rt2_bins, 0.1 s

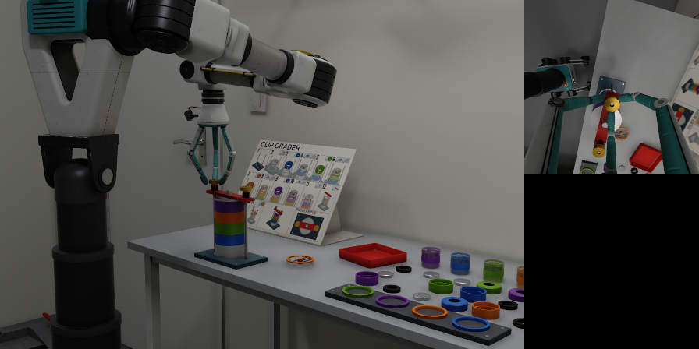R 507 -8 1004, 0 0 -100, 82 -58 0, 32, tips 0 -23 198, 19 10 199, -20 10 199. Base. Camera -1041 -951 1283, 88 45 -14, 46 -89 -1

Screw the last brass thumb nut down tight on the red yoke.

0 128 128 128 128 128 169 206 128 128 128 129 129 128 128 128 128 128 128 128
